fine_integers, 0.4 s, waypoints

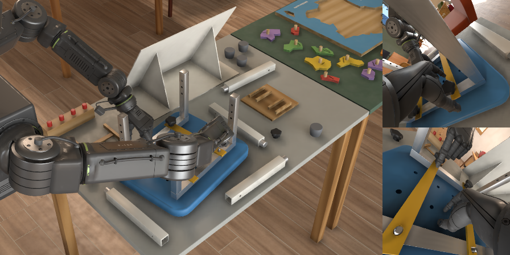R 587 -104 42, 0 0 -100, 10 100 0, 10, tips 12 23 104, 13 55 105, 5 36 62, -8 34 56, -18 33 51. L 493 23 83, 0 0 -100, -28 96 0, 48, tips 12 2 105, 12 -80 106, 5 -36 61, -9 -34 53, -18 -32 48. Base. Camera -219 -962 1203, 51 55 -66, 74 -68 1
58653,-10370,4195,1526,31369,20,1044,1243,2254,10432,1290,5472,10495,534,3645,6215,-797,3386,5590,-1787,3270,5052,49319,2348,8261,4497,-31091,-25,4803,1224,228,10488,1207,-8027,10563,549,-3644,6136,-864,-3387,5267,-1812,-3238,4837,0,0,0

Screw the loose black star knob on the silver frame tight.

58567,-10411,3352,1513,31382,39,1033,1247,2311,10451,1191,5668,10594,526,3712,6215,-801,3318,5535,-1771,3273,5011,48967,3675,8278,5021,-30976,94,4826,1219,172,10490,1212,-8052,10560,549,-3700,6220,-864,-3387,5514,-1817,-3249,4896,6,9,1
